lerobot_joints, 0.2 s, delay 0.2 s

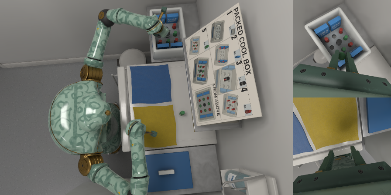R joints 141 31 -86 122 -92 113 -124, 377 -89 152, 0 0 -100, 0 -100 0, 50. L joints 156 65 -108 98 -145 132 21, 549 464 229, 35 36 -86, 71 -70 0, 20. Torso joints 153. Base. Camera 423 -138 1277, 1 21 -98, 100 -5 0
{"right_j1.pos": 141.0, "right_j2.pos": 31.0, "right_j3.pos": -85.7, "right_j4.pos": 122.5, "right_j5.pos": -91.9, "right_j6.pos": 112.7, "right_j7.pos": -123.7, "right_grip.pos": 45, "left_j1.pos": 156.4, "left_j2.pos": 65.3, "left_j3.pos": -108.2, "left_j4.pos": 97.8, "left_j5.pos": -145.5, "left_j6.pos": 131.7, "left_j7.pos": 21.3, "left_grip.pos": 18, "t1.pos": 152.5, "forward.pos": 0.0, "left.pos": 0.0, "turn_left.pos": 0.0}

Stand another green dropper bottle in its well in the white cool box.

{"right_j1.pos": 141.0, "right_j2.pos": 31.0, "right_j3.pos": -85.7, "right_j4.pos": 122.4, "right_j5.pos": -91.9, "right_j6.pos": 112.7, "right_j7.pos": -123.7, "right_grip.pos": 45, "left_j1.pos": 152.2, "left_j2.pos": 62.4, "left_j3.pos": -110.3, "left_j4.pos": 81.6, "left_j5.pos": -149.6, "left_j6.pos": 128.1, "left_j7.pos": 21.8, "left_grip.pos": 0, "t1.pos": 152.5, "forward.pos": 0.1, "left.pos": 0.1, "turn_left.pos": 0.0}
